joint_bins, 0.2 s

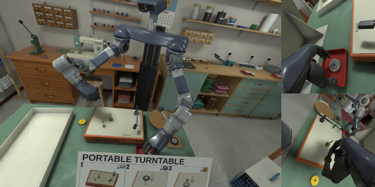R joints 26 65 -43 62 80 -106 -74, 541 -152 153, 1 0 -100, -19 98 0, 8, tips 17 31 106, 19 62 108, 7 45 63, -10 43 56, -22 42 51. L joints 43 50 -49 70 56 -71 -31, 612 260 55, 3 -1 -100, -83 56 -3, 61, tips 15 -8 124, 23 -84 125, 6 -84 125, -10 -40 65, -21 -39 60. Torso joints 570. Base. Camera 1001 256 634, -80 -21 -56, -35 93 14

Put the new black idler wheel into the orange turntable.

128 128 128 128 128 128 128 0 128 128 128 128 128 128 128 128 128 128 128 128 128 128 128 150 119 129 151 130 112 123 160 128 128 128 128 128 128 128 128 128 128 128 128 128 128 128 128 128 128 128
